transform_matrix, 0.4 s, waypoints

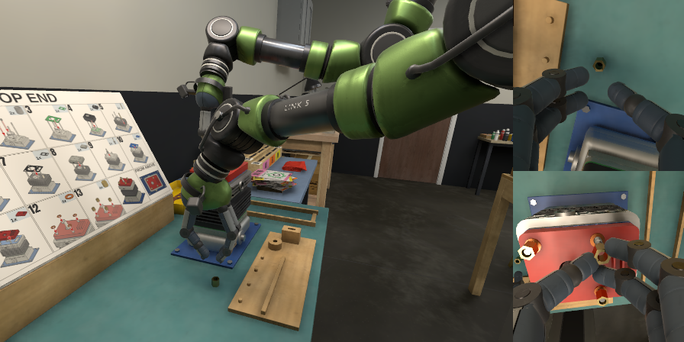R 577 -76 238, 6 -11 -99, 11 -99 11, 0, tips 0 -8 145, 12 14 147, -12 2 143. L 481 84 70, -13 2 -99, 97 23 -12, 16, tips 0 17 145, 12 -16 147, -12 -16 146. Base. Camera 252 468 354, 35 -90 -27, -93 -37 4
right matrix: 0.991 0.113 0.065 0.577 0.120 -0.987 -0.108 -0.076 0.052 0.115 -0.992 0.238; gripper: 0.000; thumb: 0.000 -0.008 0.145; index: 0.012 0.014 0.147; middle: -0.012 0.002 0.143
left matrix: -0.229 0.965 -0.126 0.481 0.972 0.234 0.025 0.084 0.053 -0.117 -0.992 0.070; gripper: 0.016; thumb: 0.000 0.017 0.145; index: 0.012 -0.016 0.147; middle: -0.012 -0.016 0.146
base: 0.000 0.000 0.000

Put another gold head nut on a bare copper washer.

right matrix: 0.991 0.113 0.066 0.576 0.119 -0.987 -0.108 -0.076 0.053 0.115 -0.992 0.238; thumb: 0.000 0.000 0.141; index: 0.012 -0.001 0.141; middle: -0.012 -0.001 0.142
left matrix: -0.237 0.964 -0.123 0.481 0.970 0.241 0.023 0.085 0.052 -0.114 -0.992 0.041; thumb: 0.000 0.017 0.146; middle: -0.012 -0.016 0.147
